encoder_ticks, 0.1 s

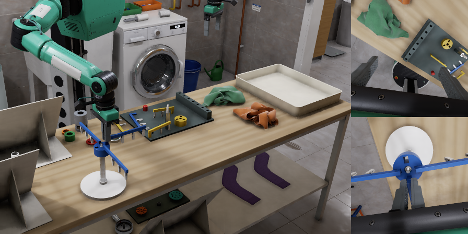R joints 88 65 -104 66 -85 75 116, 623 -621 211, 1 0 -100, -91 42 -1, 7. L joints 98 31 -87 85 96 -98 55, 653 148 416, 0 0 -100, 0 -100 0, 110. Torso joints 763. Base. Camera 1459 -1650 1017, -42 77 -48, 87 50 4
3052,2785,868,2802,1083,2903,3363,7,3162,2399,1063,3016,3141,933,2674,110,763,0,0,2048

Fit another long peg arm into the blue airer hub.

3045,2783,868,2799,1084,2896,3363,0,3162,2399,1063,3016,3141,933,2674,110,763,0,0,2048
